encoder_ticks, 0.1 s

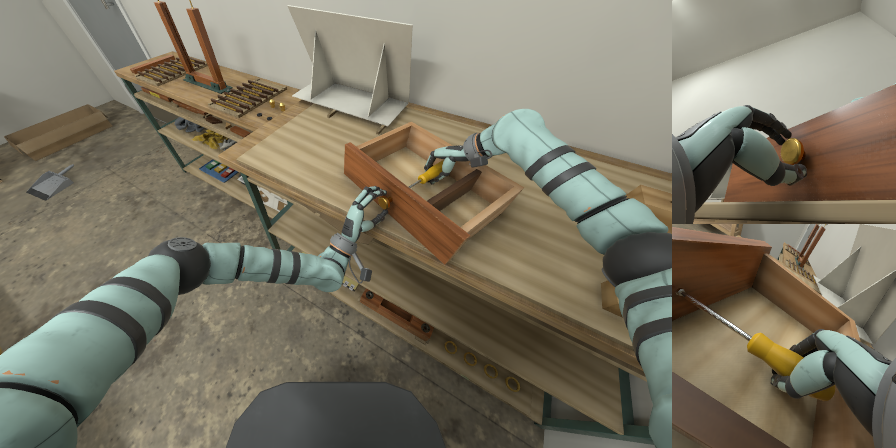R joints 63 54 -37 69 110 -76 8, 642 -255 39, -13 18 -97, 83 56 -1, 0, tips 12 34 103, 17 44 104, 4 41 103. L joints 70 21 -95 79 77 89 -35, 538 -109 61, 58 -82 0, -37 -26 -89, 39, tips 13 -14 104, 20 -65 105, 6 -65 105. Torso joints 193. Base. Head 0 42. Camera 175 -2 463, 60 0 -80, 0 -100 0
2769,2658,1628,2830,3298,1186,2138,0,12,34,103,17,44,104,4,41,103,2848,2284,971,2948,2918,3058,1649,39,13,-14,104,20,-65,105,6,-65,105,193,0,0,2048,2047,2526

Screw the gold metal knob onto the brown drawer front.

2769,2658,1627,2831,3296,1188,2138,0,15,47,98,17,33,99,4,41,103,2820,2273,1025,3032,3092,3074,1721,39,13,-14,105,20,-64,105,5,-65,105,193,0,0,2048,2047,2526
